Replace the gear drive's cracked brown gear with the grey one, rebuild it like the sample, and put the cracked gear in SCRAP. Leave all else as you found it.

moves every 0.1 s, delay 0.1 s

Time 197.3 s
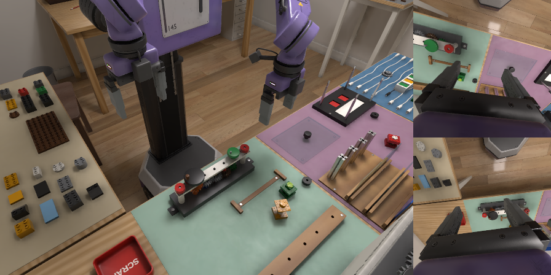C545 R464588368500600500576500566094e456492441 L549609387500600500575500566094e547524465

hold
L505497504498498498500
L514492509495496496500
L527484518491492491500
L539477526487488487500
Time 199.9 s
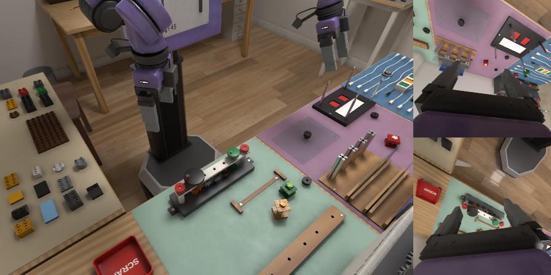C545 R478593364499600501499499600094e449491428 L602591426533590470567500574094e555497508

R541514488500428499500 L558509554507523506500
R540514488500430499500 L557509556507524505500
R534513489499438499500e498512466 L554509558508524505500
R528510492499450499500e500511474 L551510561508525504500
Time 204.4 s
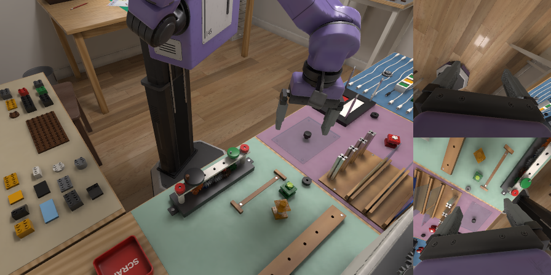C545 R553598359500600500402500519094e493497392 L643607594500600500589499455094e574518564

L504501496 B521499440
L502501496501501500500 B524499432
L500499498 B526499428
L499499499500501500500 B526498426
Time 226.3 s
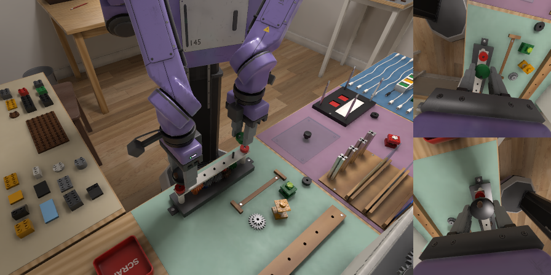C545 R483620340501600500439500579050e459502390 L528617373500600500561500421032e564505423

R442515468 L547528536
R455533475499500501500 L535543527
R470550483 L522555517
R484559491 L511559509
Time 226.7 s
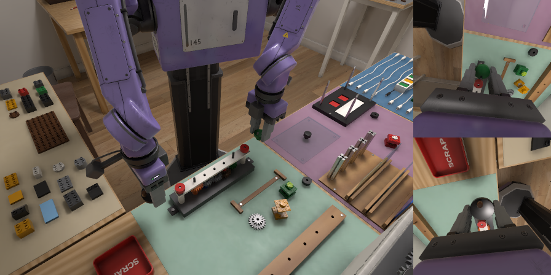C545 R467630331500600500439500579050e451508381 L541631383500600501561501421032e568506423

R493558496 L504556503
R498545499 L501542501
R500530501 L500528501
R501516501 L500514501
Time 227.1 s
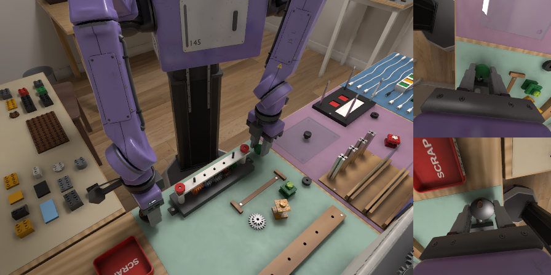C545 R466644330500600500439500579050e453518374 L541644383500600501561501421032e563514415

hold
hold
hold
hold
R500500500500500500514 L500501500500500500514
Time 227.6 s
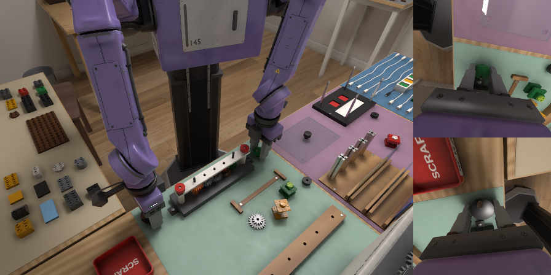C545 R466645330500600500439500579050e453519373 L541645383500600500561500421032e563515414

hold
hold
hold
hold
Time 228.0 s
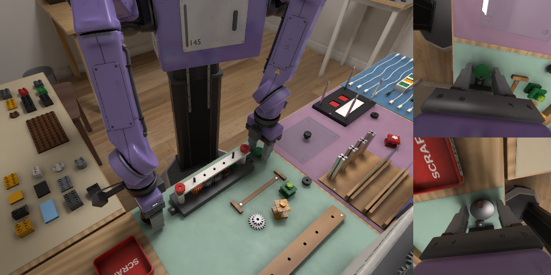C545 R466645330500600500439500579064e453519373 L541645383500600500561500421046e563515414

hold
L500490500
L500480500
L500467500
R500500501 L500459500e518476523
L500455501e520475526
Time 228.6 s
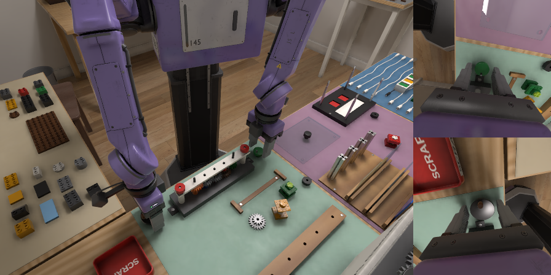C545 R466645330500600500439500579064e453519373 L541639383500600500561500421046e565510418

L499454500500500500484
L491459493
L481467485500500500505
L469479476
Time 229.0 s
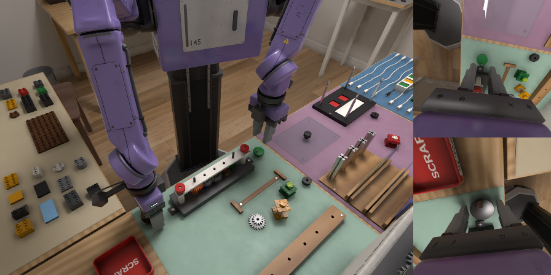C545 R466645330500600500439500579064e453519373 L540625382500600500561500421030e569504425

L461489470
L456496467501500500484
L456499468
L463500473
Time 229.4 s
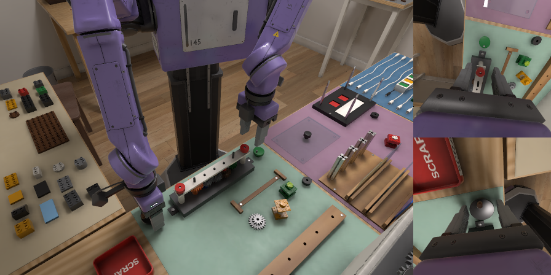C545 R466645330500600500439500579064e453519373 L527621372500600501561500421046e562508420

L472500480
L483499487
L490499493
hold
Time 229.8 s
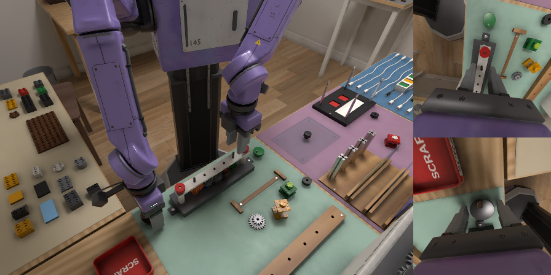C545 R466645330500600500439500579064e453519373 L520621367500600501561501421030e558511417

L498500498
hold
hold
hold
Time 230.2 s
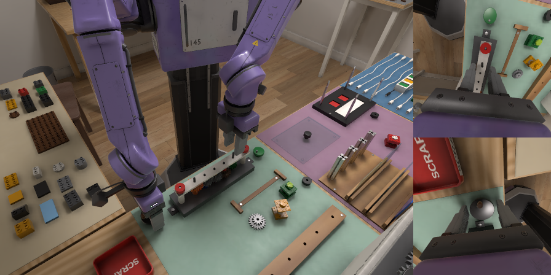C545 R466645330500600500439500579064e453519373 L519621366500600500561500421030e558512417

L500507501
L500514501
L500519501
L500519500
L500514500
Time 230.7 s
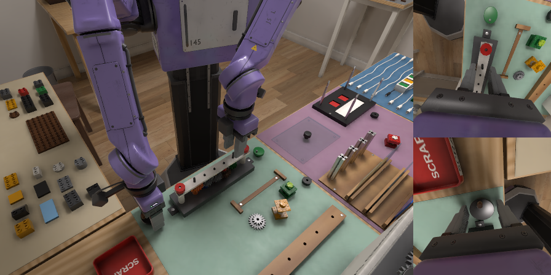C545 R466645330500600500439500579064e453519373 L519625366500600501561500421030e557514415

hold
L500503500
hold
hold
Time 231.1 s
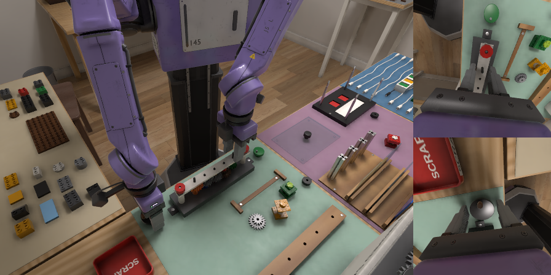C545 R466645330500600500439500579064e453519373 L519628366500600500561500421030e556515414

L500500500499500500470
hold
hold
hold
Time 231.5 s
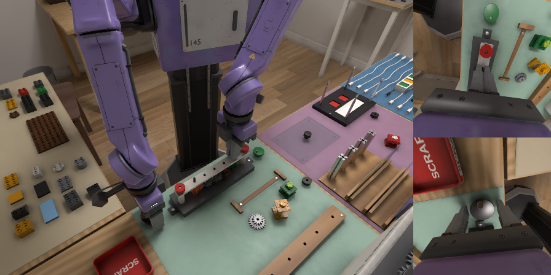C545 R466645330500600500439500579064e453519373 L519628366500600500561500421005e556515414

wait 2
L500500500500495500500
L500500500500489500500e503501499
L500499500500486500500
L500500500500486500500e505502498
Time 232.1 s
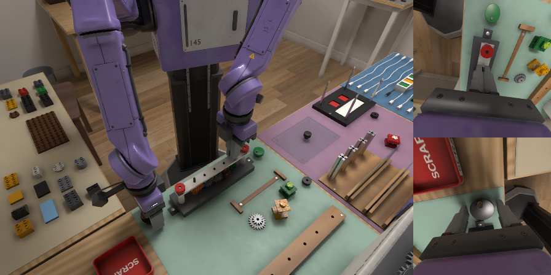C545 R466645330500600500439500579064e453519373 L519628366500600500566500425005e556515414

L500503500500489500500
L500507500
hold
hold
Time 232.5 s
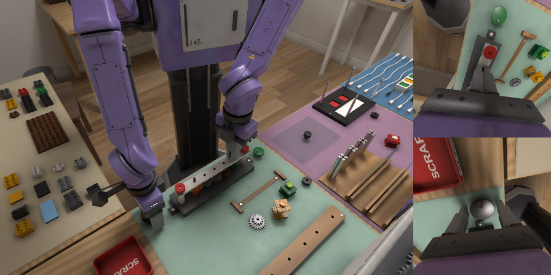C545 R466645330500600500439500579064e453519373 L519629366500600500574500433004e556516413

hold
hold
L500501500500500500536
hold
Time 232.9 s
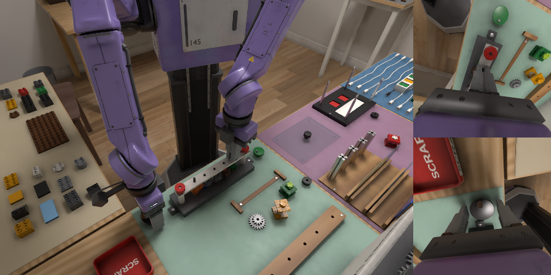C545 R466645330500600500439500579064e453519373 L519630366500600500574500433007e556516413

hold
hold
hold
hold
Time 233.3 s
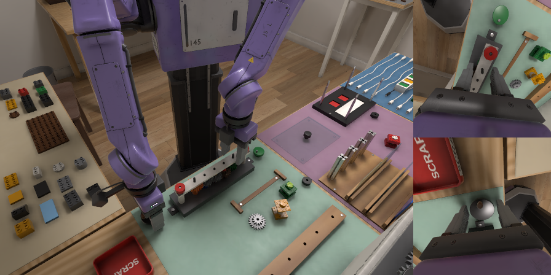C545 R466645330500600500439500579064e453519373 L519630366500600500574500433040e556516413

hold
R500498500 L500498500
R500490500e502493505 L500491500
R500480500 L501482501500503500500
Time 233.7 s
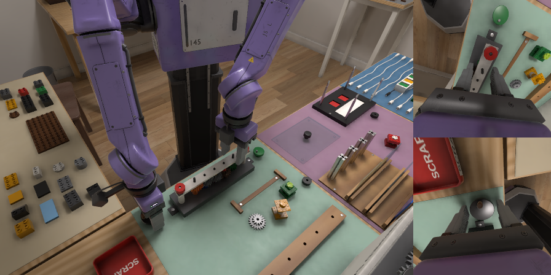C545 R466645330500600500439500579064e453519373 L519629366500600500574500433040e556516413

R500468500 L502476502500517500500
R500459501 L504476504500534500500
R500454500 L506482504500551500500
R501454501501503500476 L507490505500562500500
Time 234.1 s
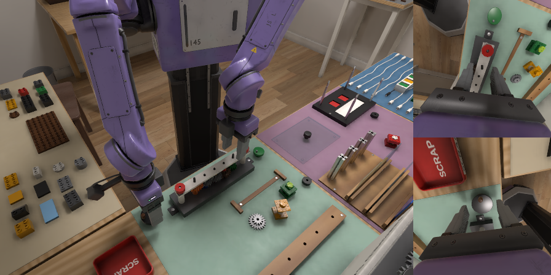C545 R466633330500600499439501579064e452511379 L520622367500600500552500415041e562513415

R504460502501518500500 L508497505500569500500
R509468504501536500515 L507500505500572500500
R513479507500555500500 L508501505500573500500e538521493
R517489509500567500492 L508501506500573500500e537523493
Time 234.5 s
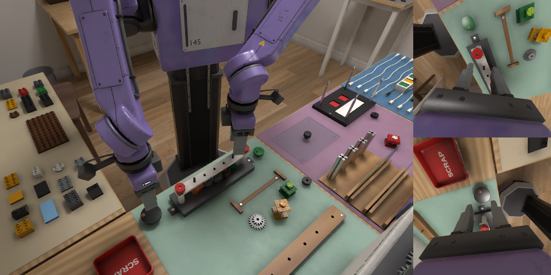C545 R468623331500600500458500591063e455505386 L522621368500600500489500401041e573517413

R518496509500574500500 L508501506500573500500e536524495
R519500509500577500508 L508500505500573500500e534525496
R519501509500578500500 L508501505500573500500
R519501509500579500486e528503512 L508501505500573500500
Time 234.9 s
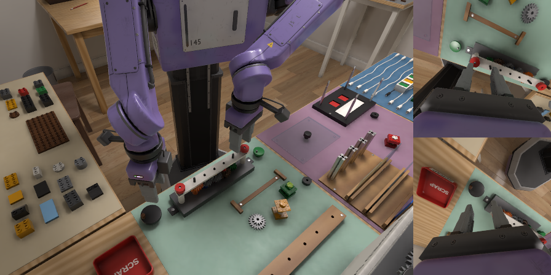C545 R474621334500600500545500589064e468505391 L524622370500600500415500447041e584525412

R519501509500579500500e516501508 L508501506500573500500
R519501509500579499505e506499505 L507502506499571500500
R518501509500579499500e502498504 L506509505499561500500
R518502509500577499488e501498503 L505516503500548500500
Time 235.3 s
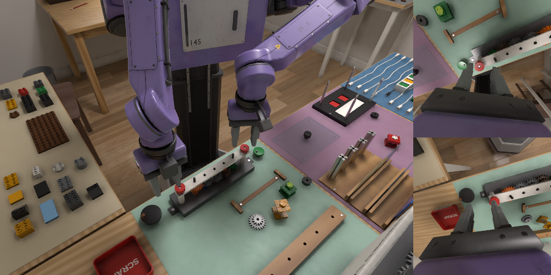C545 R479622336500600500594500535064e473505393 L526622372500600500401500512041e592533412

R516508508500568500500e501502498 L503521502500530500500
R513515506500555500500e502506494 L502522501500516500500
R509521504500536500500e500509488 L500516501
R504523502500520500500e499510487 L500509500
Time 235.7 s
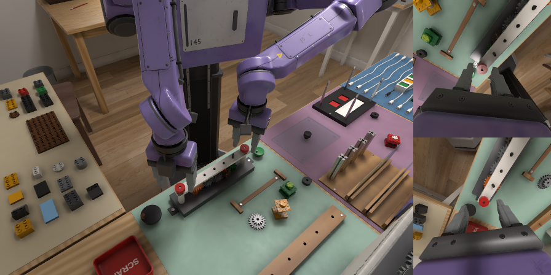C545 R484624339500600500594500465065e473506392 L528628372500600500411500545040e594539410

R502517501
hold
hold
hold
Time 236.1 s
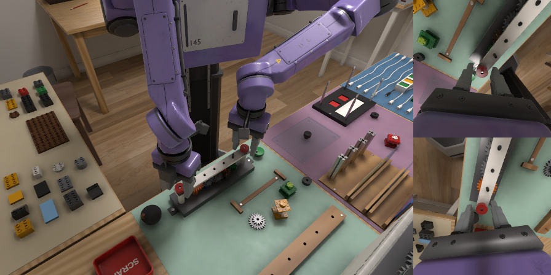C545 R485630339500600500589500454040e473508390 L528630372500600500411500546040e594540410

hold
hold
hold
hold
R500500500500475500460 L500500500500475500460
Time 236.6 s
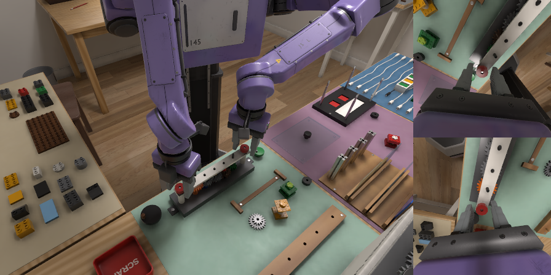C545 R485630339500600500589500454040e473508389 L528630372500600500411500545040e594540410

R500500500500450500500 L500500500500450500500e491483501
R500500500500429500500 L500500500500430500500
R500500500500421500500 L500500500501421500500
R500500500500418500500 L500500500501418500500e479471503
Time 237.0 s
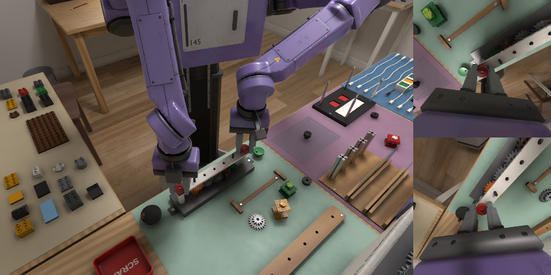C545 R485630339499600500599501514024e466508386 L527630373500600500401500486024e590533410

R500500500501417500500 L500500500501417500500
R501500500501417500500 L500500500500417500500e474472504
R501500500501417500500 L500500500500417499500
R501500500501418500500 L500500500500417499500
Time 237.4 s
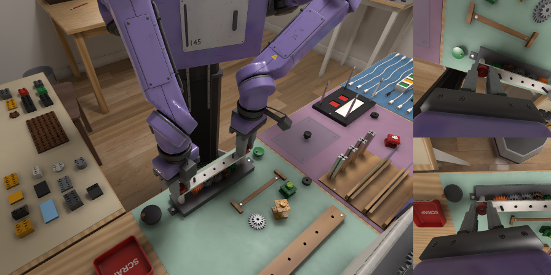C545 R485630339499600500540501592024e456508382 L527630373499600500459500409024e583524412

R501500500501418499500 L500500500501417500500
R501500500501418499500 L500500500501417500500e465476508
R501500500501417499500 L500500500501417500500
R501500500501417500500 L500500500501417500500
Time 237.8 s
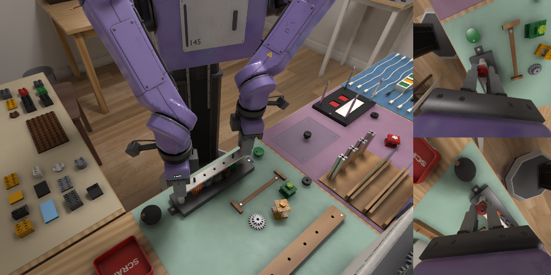C545 R485630339500600500464500593024e444512377 L527630372499600500536500407024e571516414

R501500500500417500500 L500500500501417500500
R501500500500418500500 L500500500500417500500e461485510
R501500500500418500500 L500500500500417500500
R501500500501418500500 L500500500500417500500e474493507
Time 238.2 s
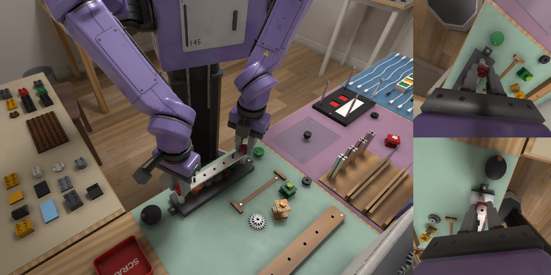C545 R485630339499600499402499519024e432519373 L527630372499600500598501482024e559511417

R501500500501417500500 L500500500500417500500e484496505
R501500500501417500500 L500500500501417500500e493499502
R501500500500417499500 L500500500501418500500e497500500
R501500500500417499500 L500500500501418500500e500500500
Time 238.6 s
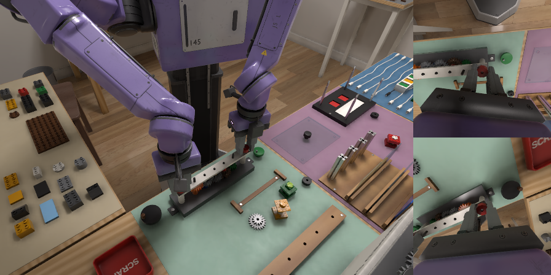C545 R485630339499600500417499444023e424527371 L528630372500600500582501557024e555510419

R501500500501421499500 L500500500501421500500e500500500
R501500500501437500500 L500500500501437500500e501500500
R501500500501456500500 L500500500500455500500
R502500501501471499500e489518498 L500500500500471500500e499500500
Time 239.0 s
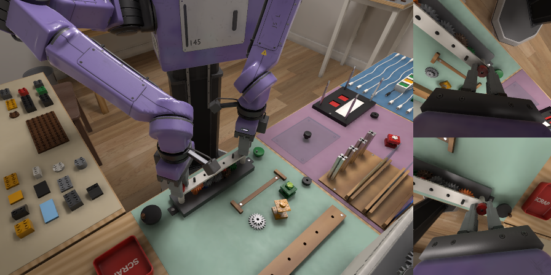C545 R485630339499600499481499402023e418533370 L528630372500600500519500598024e554510419

R502500501501478499500e482533497 L500500500500478500500
R503500501501481499500e475551497 L500500500500482500500e502501499
R504500502501482499500e474568498 L500500500500482500500
R504500502501483499500e477578502 L500500500500483500500e499499500
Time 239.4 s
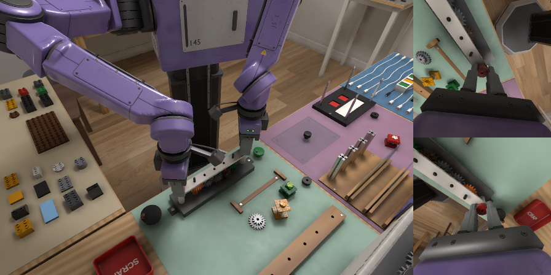C545 R485630339499600500500500400023e412546369 L528630372500600500501500600024e554509419

R503500501501484499500e482585507 L499500500500483501500e500501499
R503499501501484498500e491590512 L499500500500483501500e502501499
R501500500500501498500e496576514 L499500500500499501500
R501500500500530498500e499547510 L499500500500528501500
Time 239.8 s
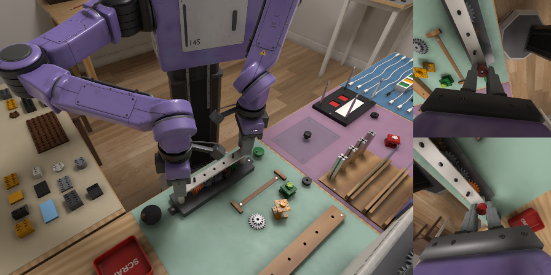C545 R485630339498600500516500401023e408572371 L528630373500600500485500599024e554509419

R501500500500557498510 L500500500500556501510
R501500500500573499500e499502501 L500500500500573501500e539513489
R501500500500580499500 L500500500500580501500
R501500501500582499500e499493499 L500500500500582500500e543519488
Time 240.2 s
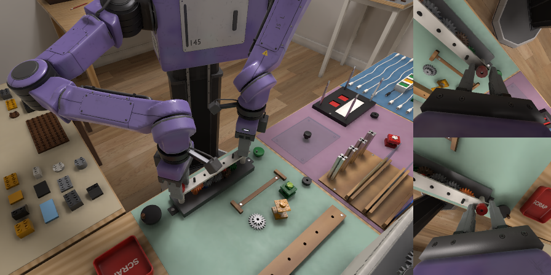C545 R485630339500600500442500419033e408576372 L527630373500600500559500581034e564513416

R501500501500583500500 L501500500500582500500
R501500501500583500500e499491498 L501500500499582500500e540524490
R500500500500583500500 L501500499499582500500
R500500500500583500500e499491498 L500500499499582500500e535528493
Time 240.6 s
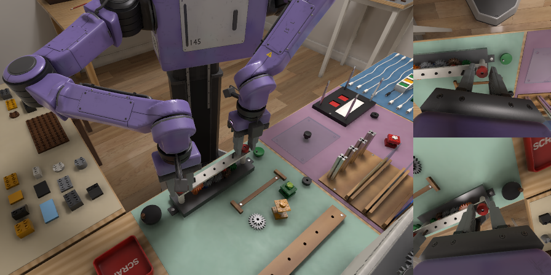C545 R485630339500600500400500495033e408572371 L528630373500600500600500505034e577519413

R500500500500583500500 L500500499500583500500
R500500501500583500500e500491498 L500500500500583500500e531531495
R500500501500583500500 L501500500500583500500
R500500501500583500500e500491499 L501500500499582500500e525530497
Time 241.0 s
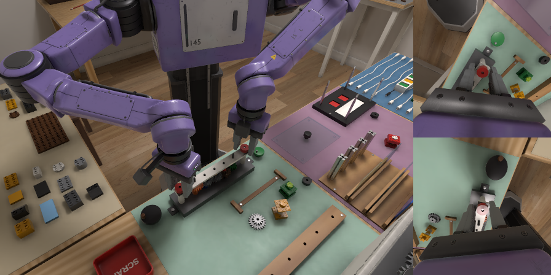C545 R485630339500600500434500575033e407569371 L527630373500600500566500425034e586529411

R500499500500583500500 L501500500499582500500
R500499500500583500500e501492499 L500500500499582500500e520530498
R500499500500583500500 L500500500500583500500
R500500500500583500500e501492499 L500500500500583500500e516530499
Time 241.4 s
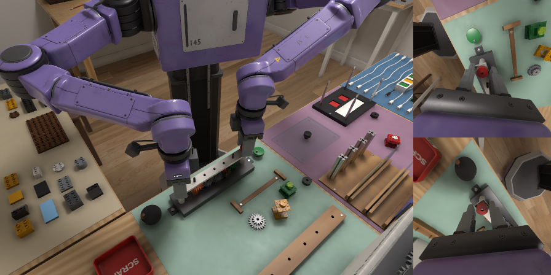C545 R485629339500600500506500600033e407566370 L527630373500600500493500400034e593538410

R500500500500583500500 L500500500500583500500
R500500500500583500500e501491499 L500500500499583500500e512528500
R500500500500583499500 L500500500499583500500
R500500500500583499500e501491499 L500500500499583500500e510527501
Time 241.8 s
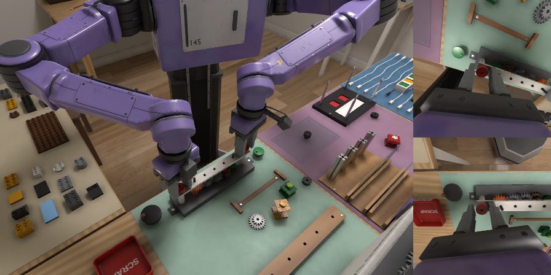C545 R485630339500600500582500557033e408563370 L527630373500600500418500443034e597546410

R500499500500583499500 L500500500500583500500
R500500500500583500500e501491500 L500500500500583500500e508526502
R500500500500557500467 L500500500500556500466
R500500500500509500500 L501500500500508500500
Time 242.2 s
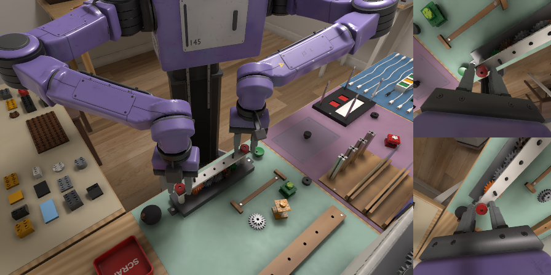C545 R485630339500600500596500472024e408560370 L528630372500600500404500528024e599554411

R501500500500463500500e499506501 L500500500500463500500e498489500
R501500500500434500500 L500500500500434500500
R501499500500422500500e499511501 L500500500500422500500e493478499
R501499500500418500500 L500500500500418500500
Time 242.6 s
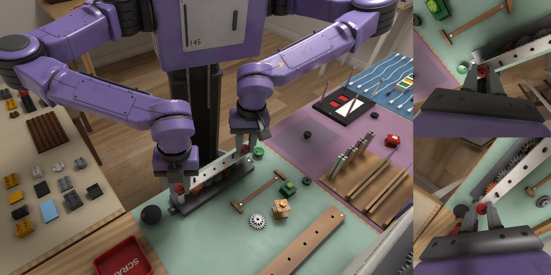C545 R485630339500600500597500524024e408562370 L528630372500600500403500475024e598549410

R501499500500417500500e499512501 L500500500500417500500e492475500
R501499500500416500500 L500500500500417500500
R501499500500416500500e500511501 L500500500500417500500e488475500
R501499500500416500500 L500500500500417500500
